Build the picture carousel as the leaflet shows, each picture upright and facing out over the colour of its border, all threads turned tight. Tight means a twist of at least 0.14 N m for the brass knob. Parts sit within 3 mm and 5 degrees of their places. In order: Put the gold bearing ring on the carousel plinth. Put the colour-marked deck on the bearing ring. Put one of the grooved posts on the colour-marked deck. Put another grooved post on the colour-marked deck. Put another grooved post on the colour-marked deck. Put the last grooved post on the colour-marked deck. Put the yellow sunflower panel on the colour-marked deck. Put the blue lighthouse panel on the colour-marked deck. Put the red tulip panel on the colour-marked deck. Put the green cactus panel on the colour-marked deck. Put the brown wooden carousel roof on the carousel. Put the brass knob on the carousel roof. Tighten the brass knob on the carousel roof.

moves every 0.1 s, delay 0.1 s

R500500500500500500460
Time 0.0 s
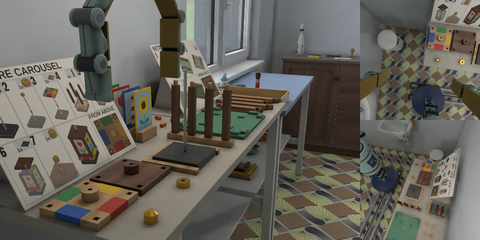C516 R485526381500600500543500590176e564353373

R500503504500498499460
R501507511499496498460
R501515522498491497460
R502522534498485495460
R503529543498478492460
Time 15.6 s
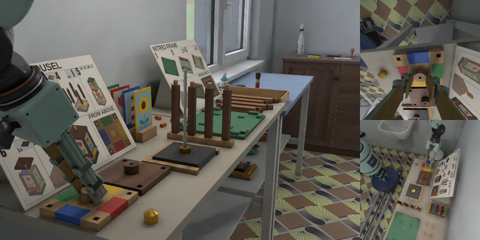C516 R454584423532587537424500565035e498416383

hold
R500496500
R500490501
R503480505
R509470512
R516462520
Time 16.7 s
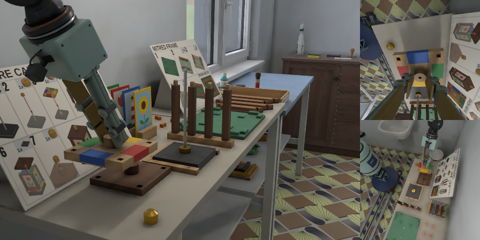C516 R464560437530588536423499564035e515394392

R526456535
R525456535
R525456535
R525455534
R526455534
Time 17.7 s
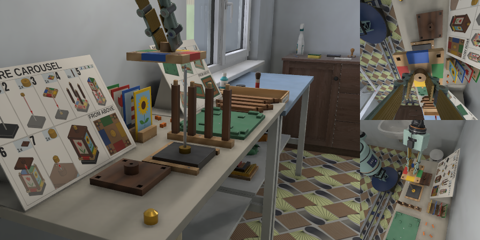C516 R493514476531588536424500565035e552366406

R519502526
R511510515
R505515507
R501514502
R499509500
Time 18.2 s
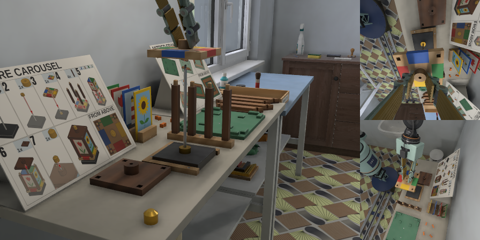C516 R503515488532588536424500565035e555366413

R499504499
hold
hold
hold
hold
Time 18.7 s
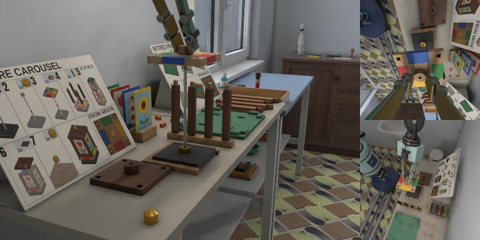C516 R502518488532587537424500565035e554367413

R500500500
R500501500
R500503500
R500505500
R500506500
R500505500
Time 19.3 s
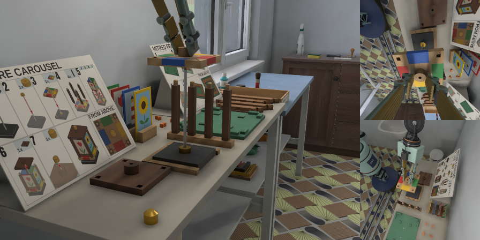C516 R503519488532587537424500565035e553367414

R500505500
R500505500
R500505500
R500505499
R500505499
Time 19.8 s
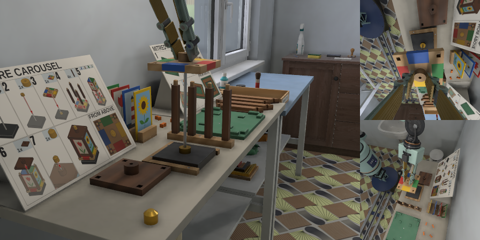C516 R503523489532587537424500565035e551369415

R500504500
R500501500
hold
hold
R500507500
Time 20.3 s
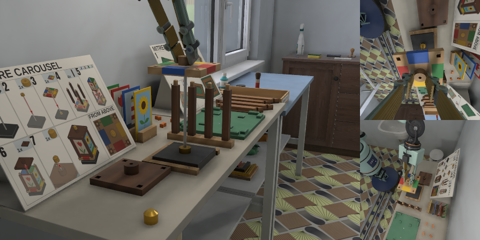C516 R503524488532587537424500565035e551369415

R500516500
R499525500
R500528500
R500531500
R500531500
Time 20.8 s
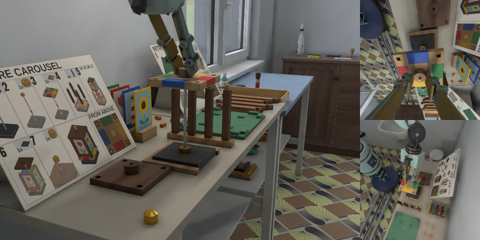C516 R503534489532587537424500565035e546374418

R500531500
R500531500
R500530499
R500530500
R500531500
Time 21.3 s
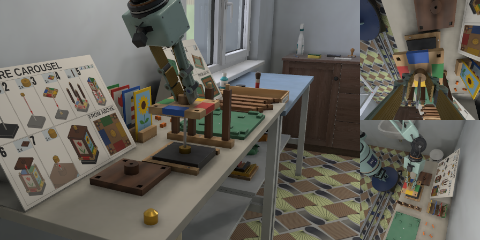C516 R502549489532587537424500565035e537383422

R500531500
R500531499
R500530500
R500525500
R500520500
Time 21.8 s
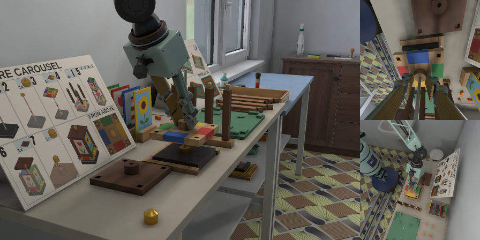C516 R502567488532587537424501565035e529394427

R500513499
R500508500
R500503500
R500501500
hold
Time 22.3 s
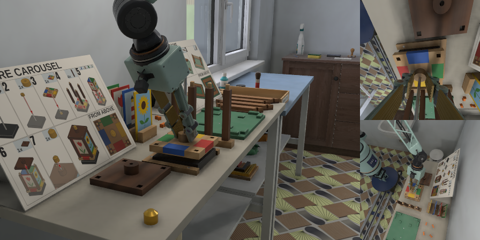C516 R502575489532587537424500565035e526398429

hold
R500501500500500500511
hold
hold
R500500500
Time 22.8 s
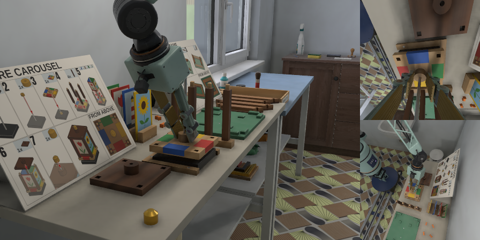C516 R502575489532587537424500565044e525398429

R499496498
R496490496
R494482493
R493476492499501500500
R499471497498506501500
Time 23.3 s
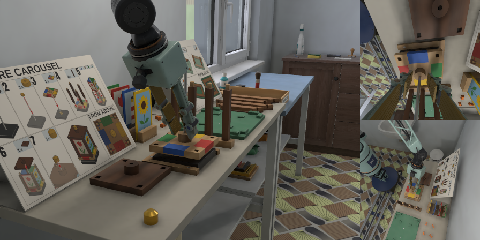C516 R501571487531587537424500564046e527395427

R508468507496512503500
R519466517494520505500
R528463523493526508500
R533463524493532510500
R536462522493537513500
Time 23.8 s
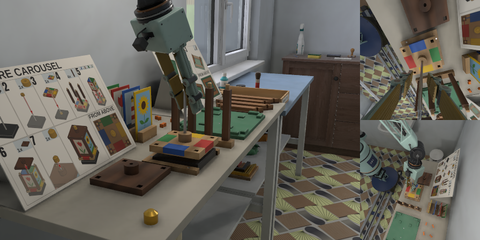C516 R507554491532592523443499582046e541384431

R536468523494539514500
R537475528496540515500
R534485532499539515500
R531496535501535513500
R526506533502529511500
